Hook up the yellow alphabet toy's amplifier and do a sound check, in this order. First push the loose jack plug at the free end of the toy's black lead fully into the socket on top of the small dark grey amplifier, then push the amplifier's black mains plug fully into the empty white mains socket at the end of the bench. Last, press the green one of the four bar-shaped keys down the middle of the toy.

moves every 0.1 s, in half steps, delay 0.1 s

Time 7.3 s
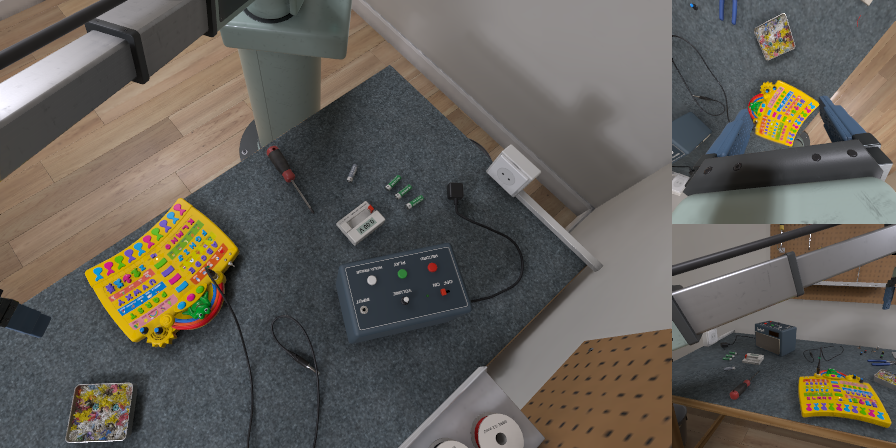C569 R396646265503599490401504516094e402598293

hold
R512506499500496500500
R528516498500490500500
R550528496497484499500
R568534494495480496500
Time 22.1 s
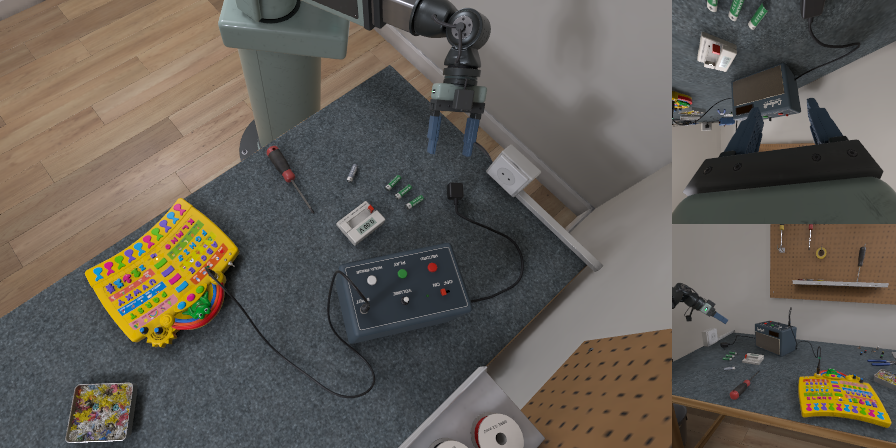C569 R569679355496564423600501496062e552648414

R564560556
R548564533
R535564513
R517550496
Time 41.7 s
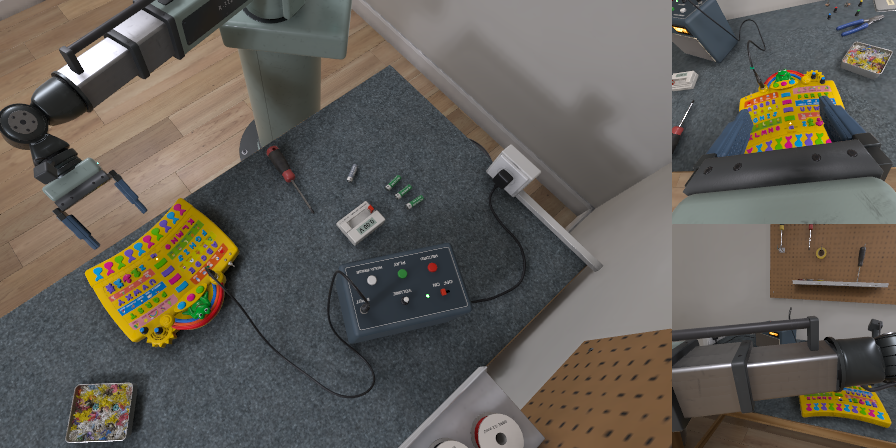C569 R408686313557557441428500431094e389656368

hold
hold
hold
hold
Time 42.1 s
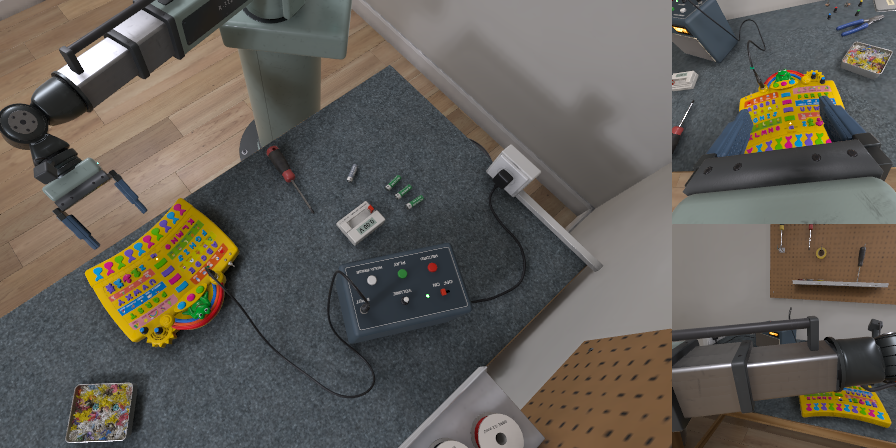C569 R408686313557557441428500431094e389656368

done
